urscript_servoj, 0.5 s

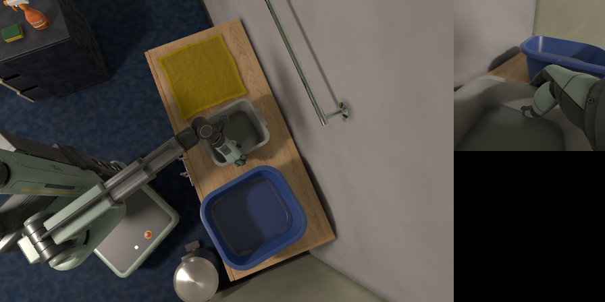R joints -79 90 133 121 -48 -75 114, 330 701 78, 23 40 -89, 94 -34 10, 31, tips 15 22 124, 21 64 124, 4 72 125, -12 72 122. Torso joints 536. Camera 417 500 1335, -11 13 -99, 74 67 0
servoj([-1.3774, 1.5640, 0.133, 0.121, -0.8333, -1.3024, 1.9870])
rq_move(173)
set_thumb([0.015, 0.022, 0.124])
set_index([0.021, 0.064, 0.124])
set_middle([0.004, 0.072, 0.125])
set_ring([-0.012, 0.072, 0.122])
set_torso([0.536])

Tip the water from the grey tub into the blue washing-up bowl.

servoj([-1.3433, 1.5927, 0.133, 0.120, -0.6492, -1.2865, 1.9552])
rq_move(168)
set_index([0.021, 0.070, 0.125])
